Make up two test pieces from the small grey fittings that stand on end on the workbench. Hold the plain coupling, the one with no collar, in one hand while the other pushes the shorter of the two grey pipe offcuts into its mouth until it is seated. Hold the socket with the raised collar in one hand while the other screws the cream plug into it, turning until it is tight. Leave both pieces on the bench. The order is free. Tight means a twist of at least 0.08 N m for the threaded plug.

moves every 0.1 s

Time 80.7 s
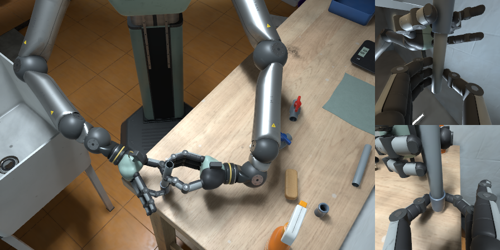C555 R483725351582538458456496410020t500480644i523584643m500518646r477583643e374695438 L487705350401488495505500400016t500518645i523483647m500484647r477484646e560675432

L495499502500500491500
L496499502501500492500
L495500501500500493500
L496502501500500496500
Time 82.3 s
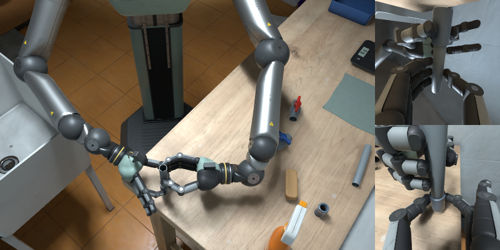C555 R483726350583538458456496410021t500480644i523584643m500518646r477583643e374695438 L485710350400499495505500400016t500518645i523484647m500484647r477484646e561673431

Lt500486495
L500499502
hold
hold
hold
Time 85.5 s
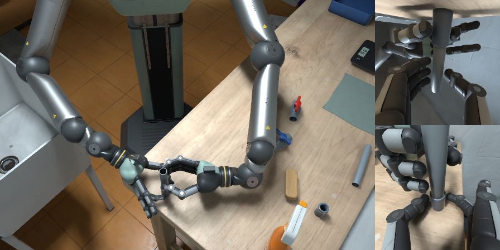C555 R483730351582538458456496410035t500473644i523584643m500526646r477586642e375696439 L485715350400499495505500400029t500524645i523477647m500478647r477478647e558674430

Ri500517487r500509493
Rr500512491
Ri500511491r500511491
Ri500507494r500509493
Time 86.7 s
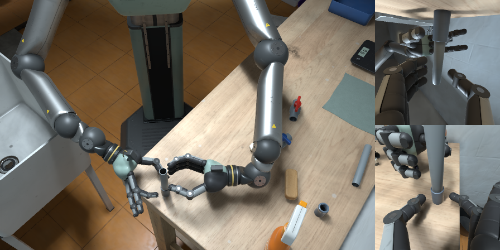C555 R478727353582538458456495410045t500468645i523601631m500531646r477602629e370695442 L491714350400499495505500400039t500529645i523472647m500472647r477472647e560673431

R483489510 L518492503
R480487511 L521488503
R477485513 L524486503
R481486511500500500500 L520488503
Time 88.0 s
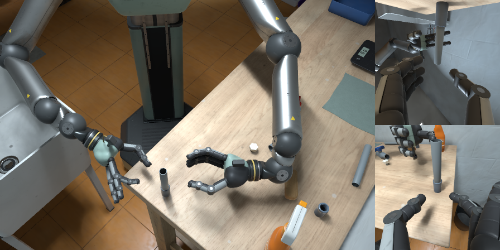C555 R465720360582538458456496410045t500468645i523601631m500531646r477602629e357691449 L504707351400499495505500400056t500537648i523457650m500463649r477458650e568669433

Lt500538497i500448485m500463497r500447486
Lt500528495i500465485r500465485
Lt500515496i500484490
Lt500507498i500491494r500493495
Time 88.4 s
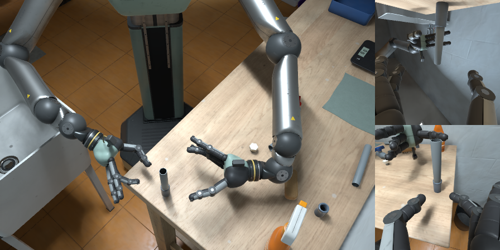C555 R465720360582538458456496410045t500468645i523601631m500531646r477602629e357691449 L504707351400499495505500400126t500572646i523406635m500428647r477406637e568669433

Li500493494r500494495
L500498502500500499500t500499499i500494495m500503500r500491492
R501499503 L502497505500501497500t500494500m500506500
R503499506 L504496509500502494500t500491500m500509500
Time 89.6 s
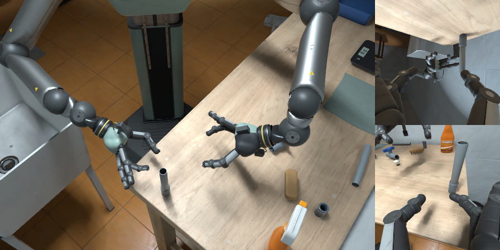C555 R472718371583538460458496409045t500468645i523601631m500531646r477602629e356692452 L517703370416553511487499401081t500554645i523398629m500456647r477402633e587639439

R508498515499499500500 L532499498497508479500t500491500m500512500
R509498515 L535500492496508478500t500491500m500505500
R508497515500499500500 L536500490495508478500t500491500m500505500
R508497516 L537500490494507479500t500491500m500504500
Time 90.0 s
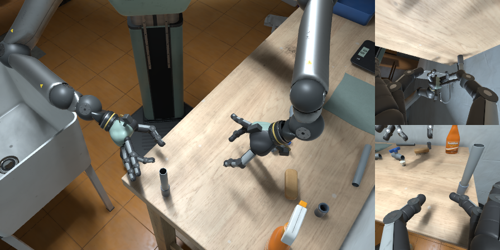C555 R476718377584538461459496409045t500468645i523601631m500531646r477602629e356693454 L533704367438577516475500403062t500545645i523398629m500466647r477402633e578623433

R508497516500499500500 L538500490493507479500t500491500
R509497516500498500500 L537501490493508479500t500490500e476487488
R509497516 L537501489493508479500t500496499i500500501m500508498r500496496e479493489
R508498515500499500500 L536501489492507479500t500499500i500499500m500501500r500495496e486495493
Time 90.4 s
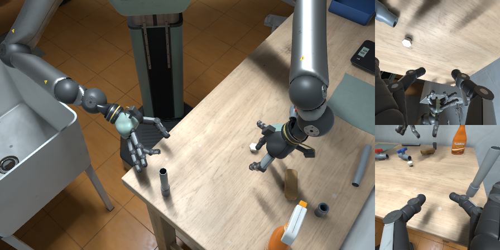C555 R479717384585538462461496408045t500468645i523601631m500531646r477602629e356694455 L550705363466593512465499406048t500536645i523398629m500470647r477402633e570616430

R509497515 L537502490491507479500t500498500m500499500e493496497
R509497516500499500500 L537502491491508480500t500497500m500496501e497498499
R509497516500498500500 L537502490490508480500m500498500r500497497e501499501
R508497515 L534504488490507481500e503502501
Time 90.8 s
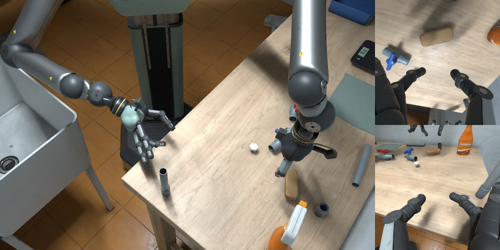C555 R483716390585538464462496407045t500468645i523601631m500531646r477602629e357696456 L568706357497600501454499411047t500534645i523398630m500469647r477399630e570614430

R508497515499499500500 L532506484490506483500r500498498e502509498
R508498515 L530508479491506484500t500499500r500497497e498515495
R509498515500498500500 L529510474491506485500e495522492
R508497514 L526511472491505487500e492523490
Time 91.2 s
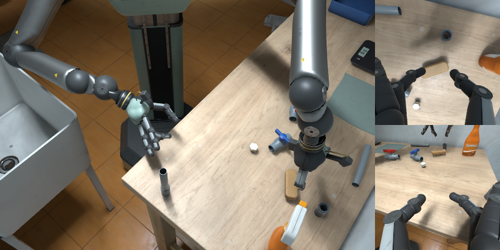C555 R487715397586538465464495407045t500468645i523601631m500531646r477602629e358697458 L582710348521597487445500416046t500533645i523398630m500469646r477400631e571619429

R507497513 L522510474492504489500e491522491
R506498512500499500500 L517508479493504491500e491518492
R504498509 L512506486495503493500e493516494
R502498505 L506502492497501496500e493511495
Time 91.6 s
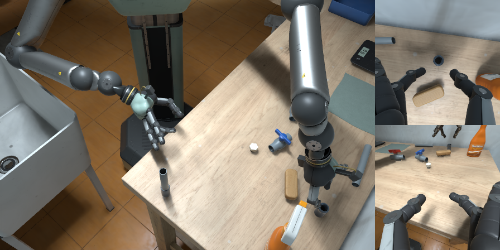C555 R490714401586538466465496406045t500468645i523601631m500531646r477602629e359698458 L591714338533592477441501419046t500533645i523398630m500469646r477400631e568627426

L502501497e494504497
Le497502498
hold
hold
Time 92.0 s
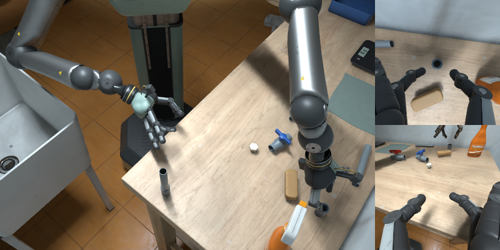C555 R490714402586538466465496406045t500468645i523601631m500531646r477602629e359699458 L592714337534591475441500419046t500533645i523398630m500469646r477400631e567627426

L501502501
L501507501499500500500
L501513500
L503518500
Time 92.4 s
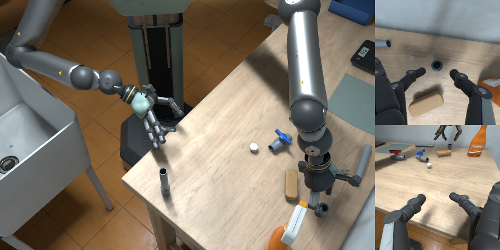C555 R490714402586538466465496406045t500468645i523601631m500531646r477602629e359699458 L593718336534591475441500419046t500533645i523398630m500469646r477400631e567629426

L503518499
L504516499
L503513499
L502512499
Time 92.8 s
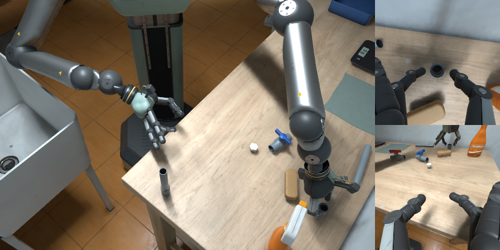C555 R490714401586538466465496406045t500468645i523601631m500531646r477602629e359699458 L594726335534591475441500419046t500533645i523398630m500469646r477400631e565635424

L502508500
L501504501
L500501501
hold
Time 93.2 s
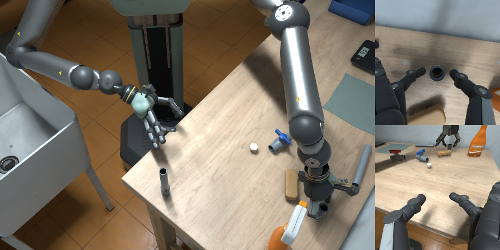C555 R490714401586538466465496406045t500468645i523601631m500531646r477602629e359699458 L595728334534591475441500419046t500533645i523398630m500469646r477400631e563638423

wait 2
L500499502
Lt500497500m500503500r500498498
L500500503t500493500m500507500
L499500503t500490500m500510500
Lt500488500m500511500
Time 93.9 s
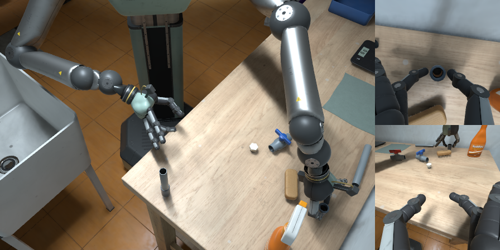C555 R490714401586538466465496406045t500468645i523601631m500531646r477602629e359699458 L595728335534591475441500419032t500527645i523398630m500476647r477400632e563638423

L499499502500500499500t500496500m500501500
Lt500492497i500501500m500512496r500498498
Lt500482493i500503503m500527488r500501501
Lt500473487i500506505m500540478r500504503
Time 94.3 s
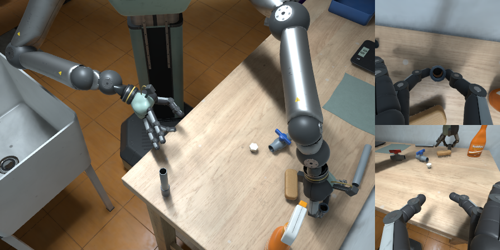C555 R490714401586538466465496406045t500468645i523601631m500531646r477602629e359699458 L595729335535590475441500419022t500521644i523401633m500481645r477402633e563638423

L500498502t500473487i500506505m500539478r500506504
Lt500473487i500507505r500506505
L499497502i500506504r500507505
L499496502i500505503r500507504
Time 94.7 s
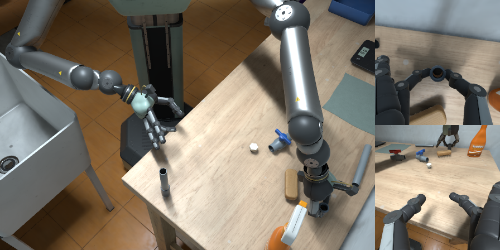C555 R490714401586538466465496406045t500468645i523601631m500531646r477602629e359699458 L595728335535590475441500419021t500521644i523409639m500482645r477409639e563638423

L498492503i500506504m500539478r500506504
L496487505i500507504r500505503
L492481508r500506503
L487477513r500503502
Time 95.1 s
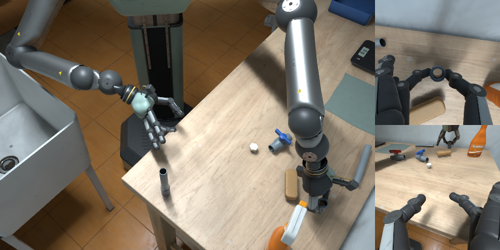C555 R490714401586538466465496406045t500468645i523601631m500531646r477602629e359699458 L593722337535590475441500419021t500521644i523416643m500482645r477417643e566633425

L479474518500501500500i500503501r500503501
L472475524500502500500i500503501r500502501e520480514
L467478528500502500500i500504502r500501500
L464484530500502501500i500504502r500502501
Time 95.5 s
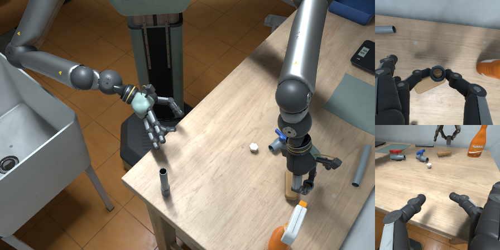C555 R490714402586538466465496406045t500468645i523601631m500531646r477602629e359698458 L580712347534590473439500421021t500521644i523420644m500482645r477419644e576623431

L460490531500503501500
L459496532501503500500
L458500532501503500500
L458501531501504500500e496493499
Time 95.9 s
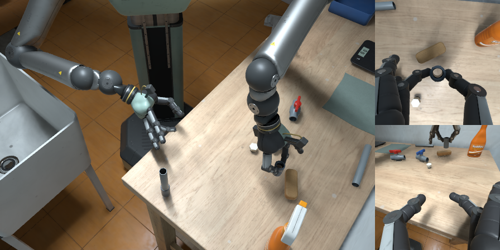C555 R490714401586538466465496406045t500468645i523601631m500531646r477602629e359698458 L562711360533590472435500424021t500521644i523422645m500482645r477420645e579620435

L458501531500504500500e490487496
L457503531501503500500e486489493
L458505530501503501500e484494491
L458506530501504500500e478490489
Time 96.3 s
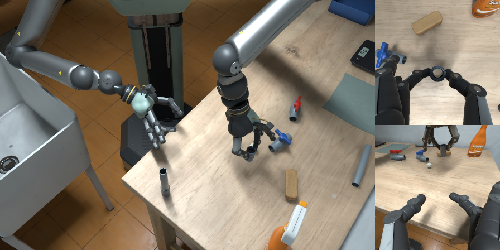C555 R490714402586538466465496406045t500468645i523601631m500531646r477602629e359699458 L543713373531590470431500428021t500521644i523422645m500482645r477420645e574615433

L458507530500504500500e474491487
L459507529500503500500e471491487
L461511528501503501500e467494486
L465513524e469501486
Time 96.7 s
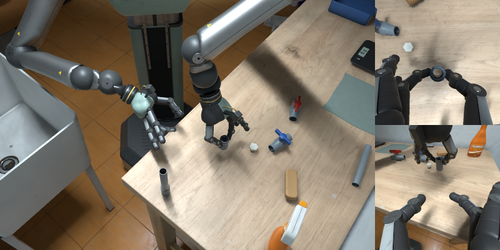C555 R490714401586538466465496406045t500468645i523601631m500531646r477602629e359699458 L525718385530590469427500431021t500521644i523422645m500482645r477420645e562611427

L471516521500502500500e474508487
L477519517500502500500
L483518513
L488515509
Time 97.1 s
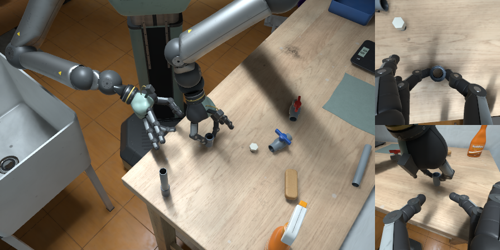C555 R490714401586538466465496406045t500468645i523601631m500531646r477602629e359699458 L516726391529590468426500433021t500521644i523422645m500482645r477420645e552615422

L494510505
L498507502
L500504501
L501503501
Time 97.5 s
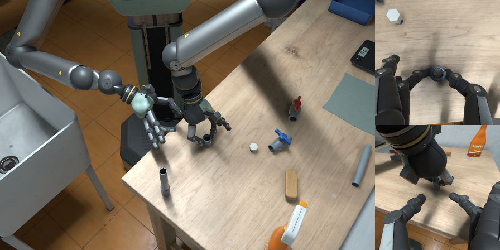C555 R490714401586538466465496406045t500468645i523601631m500531646r477602629e359699458 L515729392529590468426500433021t500521644i523422645m500482645r477420645e550618420

hold
hold
L500499501
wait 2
L500500501
L500501501
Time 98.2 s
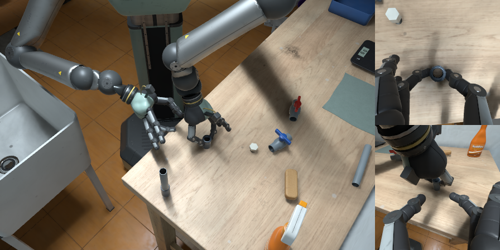C555 R490714401586538466465496406045t500468645i523601631m500531646r477602629e359699458 L514729392529590468426500433021t500521644i523422645m500482645r477420645e550618420

hold
L501502501
L501499501
hold
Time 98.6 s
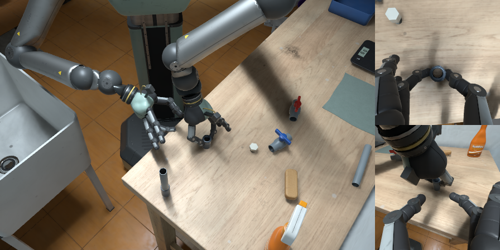C555 R490714402586538466465496406045t500468645i523601631m500531646r477602629e359699458 L514729392529590468426500433021t500521644i523422645m500482645r477420645e550618420

hold
hold
hold
hold
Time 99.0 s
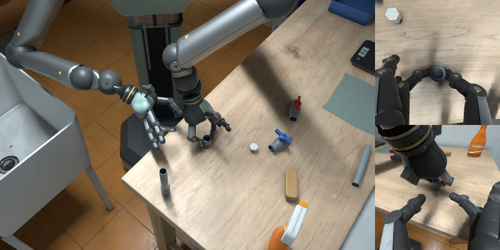C555 R490714401586538466465496406045t500468645i523601631m500531646r477602629e359699458 L515729392529590468426500433021t500521644i523422645m500482645r477420645e550618420

Lt500486495m500522491r500501500
Lt500500499m500501500r500501500
Lt500501500m500499500r500499500
Lr500499500
Lt500501500
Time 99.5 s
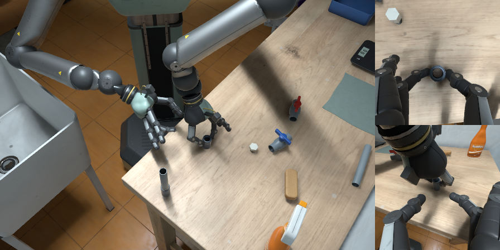C555 R490714401586538466465496406045t500468645i523601631m500531646r477602629e359699458 L515729392529590468426500433026t500523644i523422645m500479646r477420645e550618420

Lm500500499
Lt500505500i500498499m500496500r500499499
Lt500507500i500487493m500493500r500488493
Lt500507501i500486492m500493501r500486492
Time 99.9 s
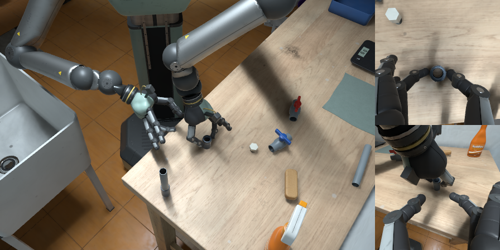C555 R490714401586538466465496406045t500468645i523601631m500531646r477602629e359699458 L515729392529590468426500433035t500528644i523416642m500475646r477414641e550618420

Lt500503501i500486492m500496501r500487491
L500498502i500487491r500490492
L500496502i500489492r500492493
L500491501i500494495r500490492
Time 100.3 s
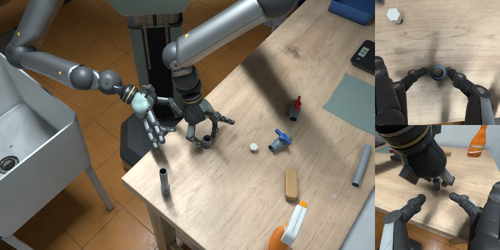C555 R490714401586538466465496406045t500468645i523601631m500531646r477602629e359699458 L514728392529590468426500433040t500530645i523401632m500472647r477404635e550618420

L501486501500500501500i500496496
L504482501501497502500r500493494e507486506
L509481501502493503500r500496497e507479508
R501499501 L515481499503487504500e511480510
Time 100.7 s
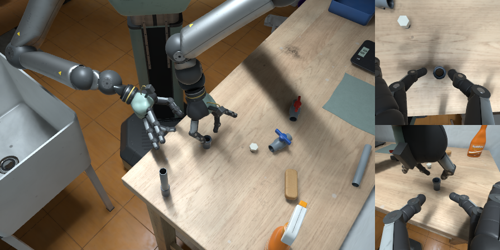C555 R490714401586538466465496406045t500468645i523601631m500531646r477602629e359699458 L517721392528592472431499427039t500529645i523398629m500472647r477398629e552612423

R502500500 L521482497504482505500e520487511
R505502500 L525486497504479506500e526495512
R509502499 L527489497504477507500
R511503498 L527492497503476508500
